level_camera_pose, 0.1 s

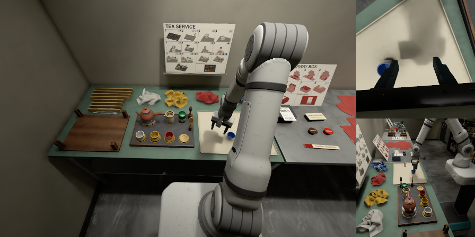R 239 703 485, -1 100 -1, -89 0 45, 63. Base. Camera 806, 0 78 63, 100 0 0
R560676371499600499411500545063 B500500500

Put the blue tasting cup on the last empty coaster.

R573678372500600499411500545063
